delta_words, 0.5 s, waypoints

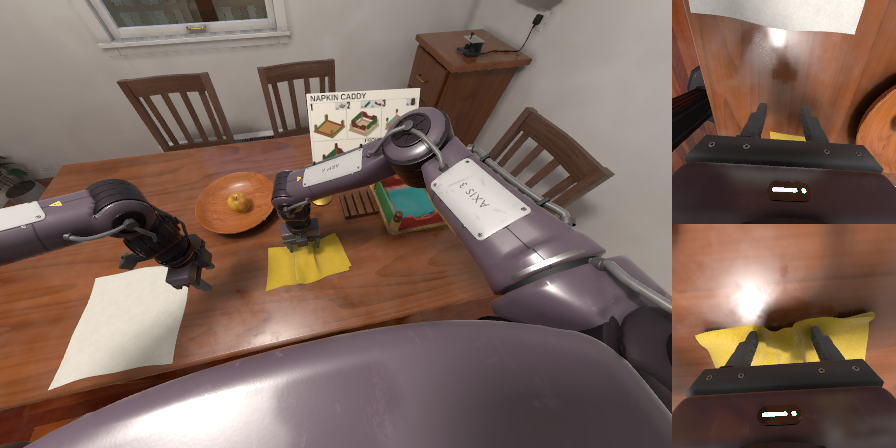R -103 657 352, 0 100 0, 98 0 21, 76. L -332 559 211, 0 100 -1, -20 1 98, 49. Base. Head -12 56. Camera 671, 0 83 56, 100 0 0

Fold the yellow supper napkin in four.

R up 3 tipaway 0 close 4 B500500500
